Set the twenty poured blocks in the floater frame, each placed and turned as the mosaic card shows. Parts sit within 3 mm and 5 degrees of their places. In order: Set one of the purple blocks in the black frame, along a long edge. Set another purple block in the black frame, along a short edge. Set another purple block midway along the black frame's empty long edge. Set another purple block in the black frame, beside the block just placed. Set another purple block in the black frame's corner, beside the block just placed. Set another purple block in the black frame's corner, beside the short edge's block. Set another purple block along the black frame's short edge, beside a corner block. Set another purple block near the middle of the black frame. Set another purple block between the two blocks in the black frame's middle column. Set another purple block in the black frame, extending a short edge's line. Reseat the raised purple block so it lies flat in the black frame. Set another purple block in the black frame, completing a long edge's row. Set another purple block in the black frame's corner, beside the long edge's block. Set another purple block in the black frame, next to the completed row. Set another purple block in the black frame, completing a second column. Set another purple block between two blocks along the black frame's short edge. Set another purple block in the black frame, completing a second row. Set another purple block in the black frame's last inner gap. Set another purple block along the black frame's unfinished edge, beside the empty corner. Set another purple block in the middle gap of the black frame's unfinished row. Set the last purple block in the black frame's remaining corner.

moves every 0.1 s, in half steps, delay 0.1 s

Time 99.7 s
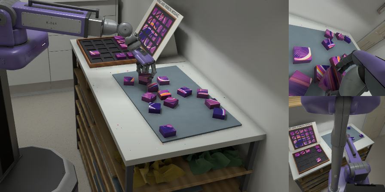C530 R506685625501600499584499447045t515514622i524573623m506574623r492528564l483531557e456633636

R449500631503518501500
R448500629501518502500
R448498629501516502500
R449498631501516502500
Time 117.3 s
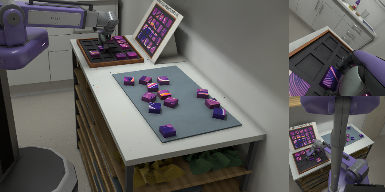C530 R448697728500600500463500593052t515512622i524579623m506579623r492528565l483530556e441642689

R502462495t500498500r499502509l499500507
R507462480500502500500t500501500l499501510
R514470460500504500500r499501504
R527476430500508500500r500501503l500501503
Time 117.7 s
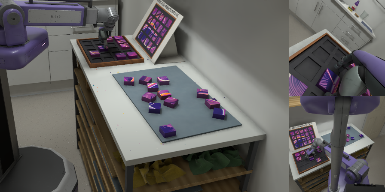C530 R449691725500600500464500593061t515509622i524584623m506585623r492530574l482531566e441637686

R540482402500510500500r500501503l500501502
R549488383500512500500l500501502
R553492377500512500500l500501503
R554496374500512500500
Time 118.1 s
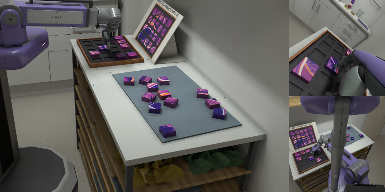C530 R457688706500600501471499596061t515509622i524584623m506585623r492531577l482532569e447635667

R555498369497514499500
R554498371497514499500
R554498371497514499500
R554500371498514501500
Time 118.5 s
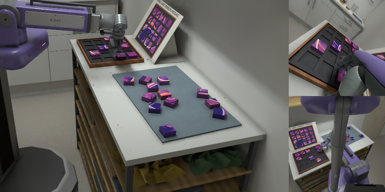C530 R468687680500600501480499598060t515510622i524584623m506585623r492531578l482532570e454634646

R553500370498512501500
R554502374497512499500
R551504378497512499500
R545508388497512499500
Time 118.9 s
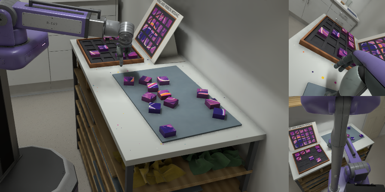C530 R480688655500600501489499599060t515510622i524584623m506585623r492531578l482532570e462635625

R540512402497510499500
R532518422497508499500
R525520442499506498500
R514518463
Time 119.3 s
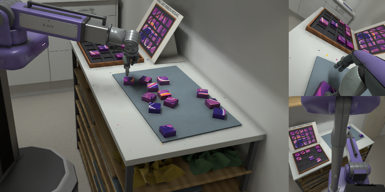C530 R487691637500600501496499600060t515510622i524584623m506585623r492531578l482532570e468638611

R507514480
R502508492
hold
hold
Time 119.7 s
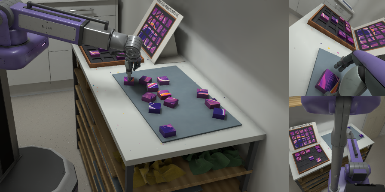C530 R489694633500600500497500600060t515510622i524584623m506585623r492531578l482532570e469640609

R497498499500502500500
hold
hold
R500520500t500504500i500497500m500496500
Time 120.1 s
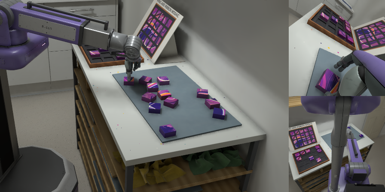C530 R489694633500600500498500600060t515510622i524584623m506585623r492531578l482532570e469640609

R498538501t500506500i500496500m500495500
R498532501i500496500m500495500
Ri500496500m500494500
Rt500497500i500496500m500494500
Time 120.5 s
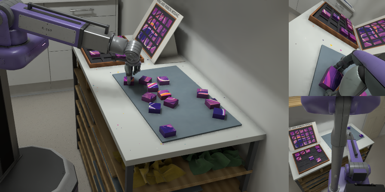C530 R489699633500600500498500600050t515515622i524580623m506580623r492531578l482532570e469644610

Ri500495500m500494500
Ri500495500m500500499
Ri500494500
Ri500494500
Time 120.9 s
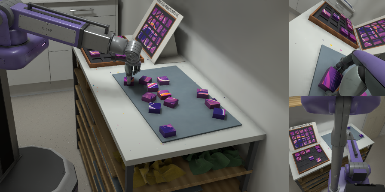C530 R489699633500600500498500600050t515511622i524575623m506577623r492531578l482532570e469644610

Rt500506500i499498500m500497500
Rt500515498i499495499m500492499r500499497l501500498
Rt501524495i498491498m499488497r500499496l502499496
Rt502524495i499487498m499489497r500499496
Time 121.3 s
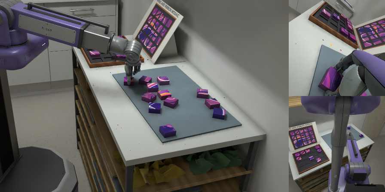C530 R489699633500600500498500600045t515514622i524574623m506575622r492531576l482532568e469644610

R499492498t502524495i499485498m499487497r500499496l502499496
R499482498t502523495m500487497r500499496l501499496
R497464499r500499496
R497442499t502524494r500499496l501500496
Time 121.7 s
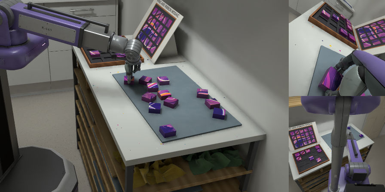C530 R489696633500600500498500600045t515514622i524573623m506574623r492529572l483530563e469641610

R497444499r500499496
R499468498
Rr500499496l500500498
hold
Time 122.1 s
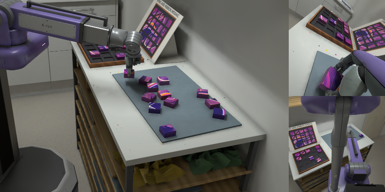C530 R489689633500600500498500600045t515514622i524574623m506574623r492528568l483530559e469635610

hold
Rr500500497l500501498
hold
R497498499
Rr500501498
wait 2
R501494511500510500500
R506488527500520500500
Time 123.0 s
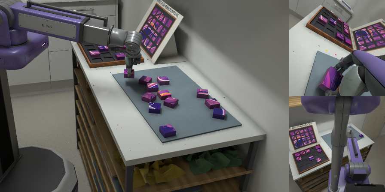C530 R489689633500600500498500600045t515514622i524574623m506574623r492529564l483531556e468635610

R513486548500534500500
R518488565500548500500
R519490579500560500500
R518492586501564497500
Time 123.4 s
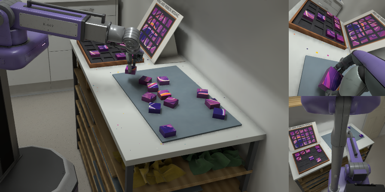C530 R492686644499600500525500597045t515514622i524574623m506574623r492529564l483531556e463633621

R516494587501564497500
R515496588501564497500
R510496588501566497500
R506498588501566497500
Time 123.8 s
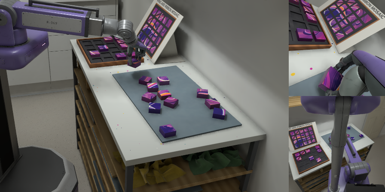C530 R496686662499600499565501576045t515514622i524574623m506574623r492529564l483531556e455633640

R499498585501564497500
R495498585502566499500
R489498586502566499500
R485498584501564497500
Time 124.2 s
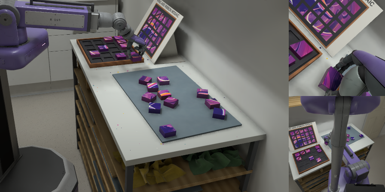C530 R496686680499600500592501539045t515514622i524574623m506574623r492529564l483531556e447633661

R479498582501564497500
R474498581499566498500
R468498578500566500500
R464498575500564500500
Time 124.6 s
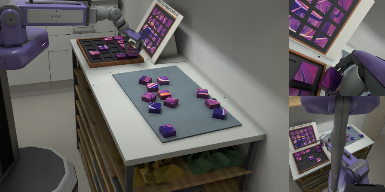C530 R491686696500600500600500495045t515514622i524574623m506574623r492529564l483531556e441633684

R458498573500566500500
R455498571500566500500t503524494r499500498
R449500569500566500500
R447502569501564502500
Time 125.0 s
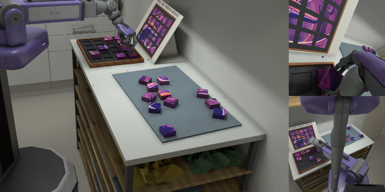C530 R483686711501600500587499451045t516514622i524574623m506574623r492529564l483531556e437633707

R445506565501562502500
R443508562501562502500
R447510552499556503500
R452512545500548504500
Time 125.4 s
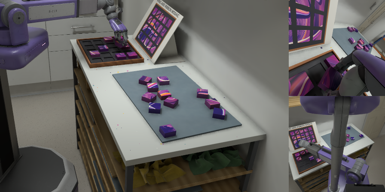C530 R471687724502600500558499419045t516514622i524574623m506574623r492529564l483531556e435635727

R460514536502538503500
R471516525502530503500
R481514515500520504500
R490512508499510503500
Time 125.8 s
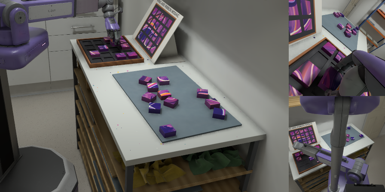C530 R464690731501600500536499407045t516514622i524574623m506574623r492529564l483531556e435637736

hold
hold
R499498498501500502500
hold
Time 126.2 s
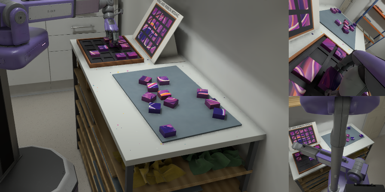C530 R463691732500600499534499406045t516514622i524574623m506574623r492529564l483531556e435638737

hold
R500508496500498500500
R498518497
R498522497502498499500t501523494
